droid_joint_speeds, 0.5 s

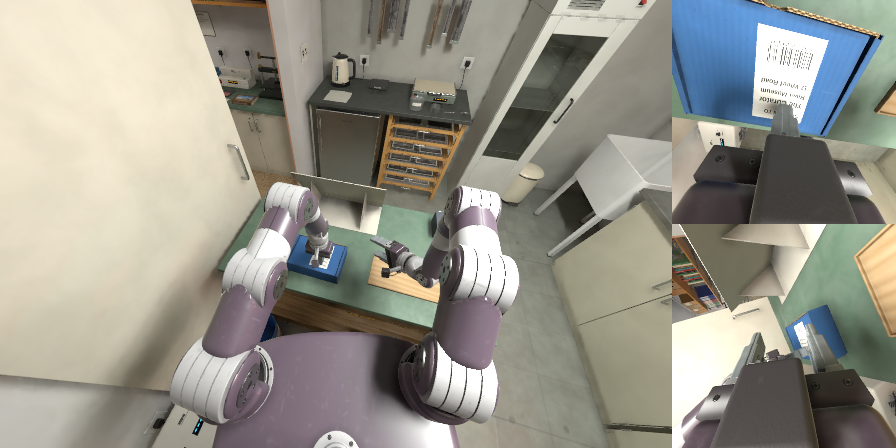R joints 18 54 26 109 -53 -70 81, 489 -152 1063, 71 56 -43, -33 -27 -90, 60. L joints -17 72 -4 91 0 22 1, 488 62 961, 0 0 -100, -27 -96 0, 0. Torso joints 924. Base. Head 0 52. Camera 21 0 1794, 62 0 -79, 0 -100 0

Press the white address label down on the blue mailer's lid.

[-0.01, 0.00, 0.00, -0.01, 0.00, 0.01, 0.01, 0.36, -0.02, 0.04, 0.01, -0.04, 0.00, 0.00, 0.01, 1.00, 0.000, 0.000, 0.000, 0.000, 0.00, 0.00]
